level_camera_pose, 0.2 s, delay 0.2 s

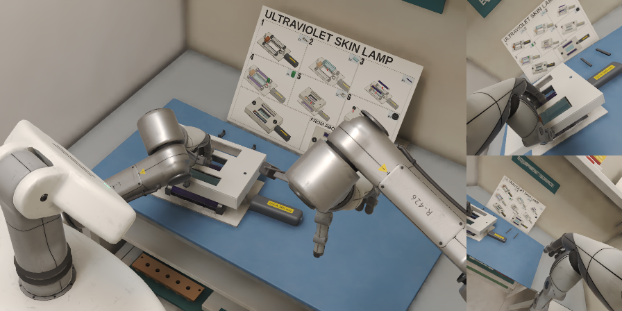R 184 947 820, 0 100 0, 60 0 80, 104, tips 9 -10 133, 25 112 135, 7 113 135, -11 113 131. L -58 1208 1188, -1 100 1, -44 1 -90, 48, tips 13 -19 134, 25 -82 135, 7 -83 135, -11 -47 60. Base. Camera 1315, 1 70 72, 100 -2 0
R546737455500600500560500580104t500500500i500500500m500500500r500500500 L486802547499600501456501410048t500500500i500500500m500500500r500500500 B500500500

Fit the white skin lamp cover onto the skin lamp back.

L486810546500600503458503409033t501464490i498519496m499519494
